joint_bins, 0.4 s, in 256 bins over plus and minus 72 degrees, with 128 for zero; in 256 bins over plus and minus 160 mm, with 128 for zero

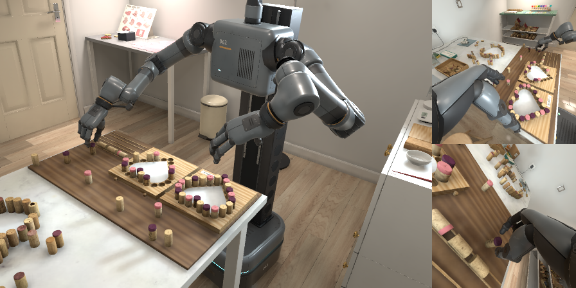R joints 12 57 -31 109 25 -54 24, 586 -306 66, 12 -23 -97, 95 32 5, 18, tips 17 23 123, 26 71 125, 6 44 75, -13 40 67. L joints 21 60 8 101 99 -97 2, 512 329 282, -36 -36 -86, -82 57 10, 96, tips 17 13 122, 29 -106 123, 6 -107 125, -18 -107 121. Torso joints 630. Base. Camera 1107 771 675, -67 -58 -47, -68 74 6

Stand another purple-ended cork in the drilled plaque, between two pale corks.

127 127 127 126 126 130 128 27 128 130 128 128 125 128 128 128 128 128 128 128 128 128 128 128 128 128 128 255 128 128 128 128 128 128 128 128 128 128 128 128 128 128 128 128
